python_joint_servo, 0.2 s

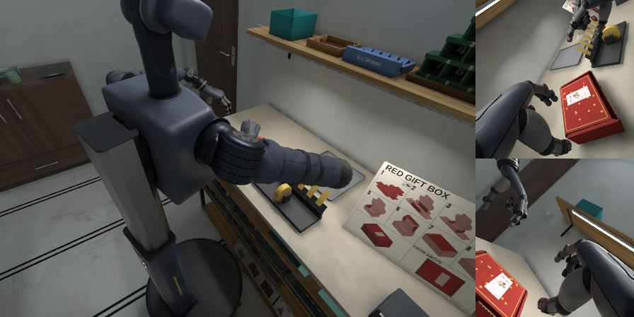R joints 64 33 -109 134 -33 -79 87, 430 19 218, 68 26 -69, 56 43 71, 47, tips 15 4 124, 15 89 126, 7 44 75, -10 40 66, -22 39 59. L joints 36 73 -43 112 104 -49 -39, 475 251 210, 10 -18 -98, -47 86 -21, 70, tips 14 -4 125, 24 -89 125, 6 -90 125, -10 -40 66, -21 -39 59. Torso joints 780. Base. Camera -228 -477 807, 57 48 -67, 67 -75 2
right.servo_j([1.121, 0.567, -1.907, 2.344, -0.574, -1.382, 1.515])
right.gripper.move(0.047)
right.move_thumb(0.015, 0.004, 0.124)
right.move_index(0.015, 0.089, 0.126)
right.move_middle(0.007, 0.044, 0.075)
right.move_ring(-0.010, 0.040, 0.066)
right.move_little(-0.022, 0.039, 0.059)
left.servo_j([0.636, 1.270, -0.743, 1.955, 1.809, -0.850, -0.679])
left.gripper.move(0.070)
left.move_thumb(0.014, -0.004, 0.125)
left.move_index(0.024, -0.089, 0.125)
left.move_middle(0.006, -0.090, 0.125)
left.move_ring(-0.010, -0.040, 0.066)
left.move_little(-0.021, -0.039, 0.059)
torso.move(0.780)
base.move(0.000, 0.000, 0.000)

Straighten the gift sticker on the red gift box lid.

finish()
